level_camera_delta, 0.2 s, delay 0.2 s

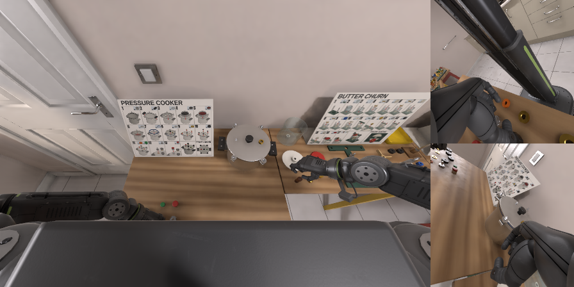R 315 522 187, 0 100 -1, -76 0 65, 8, tips 15 25 91, 14 54 92, 5 36 62, -8 33 55, -18 33 50. L -224 645 17, 0 100 1, -87 0 49, 21, tips 13 -16 90, 14 -63 91, 5 -37 62, -8 -34 55, -18 -33 50. Base. Head 0 58. Camera 695, 0 85 53, 100 0 0

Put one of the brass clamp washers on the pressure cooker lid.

R500500501500500500501t500500500i500500500m500500500r500500499l499500499 L489521491500500501496t500499500i501503500m500500500r500500500l500500500 B500500500
